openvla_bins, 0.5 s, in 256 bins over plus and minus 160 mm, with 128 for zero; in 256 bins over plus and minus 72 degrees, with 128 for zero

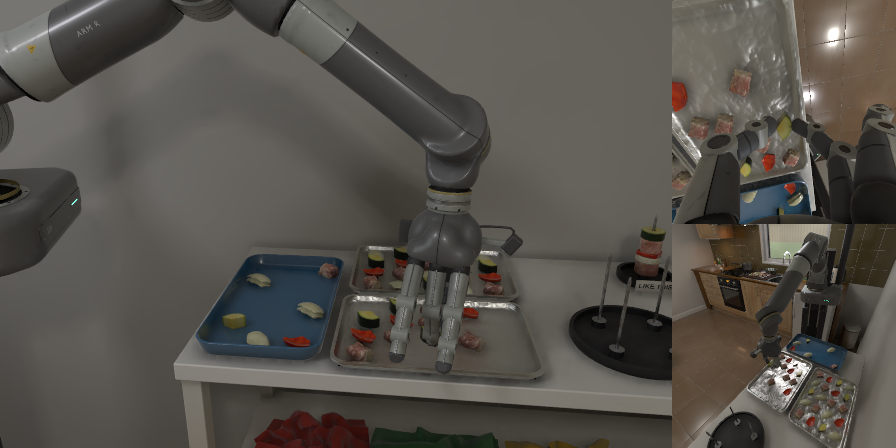R 146 149 822, -5 97 26, -35 23 -91, 18, tips 0 -21 176, 30 113 167, 0 20 178, -30 113 166. Base. Camera 491, -1 -94 -35

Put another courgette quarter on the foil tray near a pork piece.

134 148 134 128 127 128 5 128 128 128 128 128 128 128 128 128 128 128 128 128 128 128
